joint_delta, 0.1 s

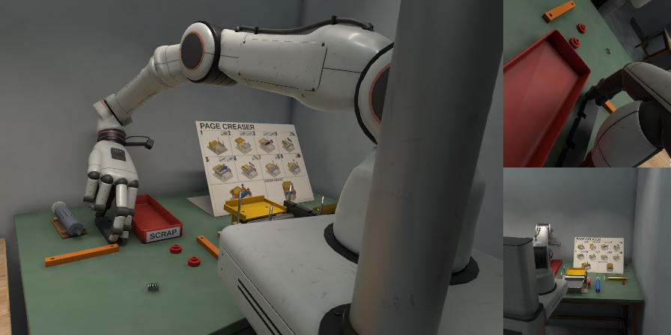R joints -22 74 40 -26 126 138, 607 298 23, -6 25 -97, -98 -21 0, 136, tips 21 -16 175, 33 146 178, 9 149 178, -14 57 94, -30 55 84. Torso joints 569. Base. Camera -175 330 335, 87 -45 -20, -44 -89 8

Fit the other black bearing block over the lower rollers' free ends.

R500500502502497501500t500503500i500501500m500495500r500500500l500500500 B500500500
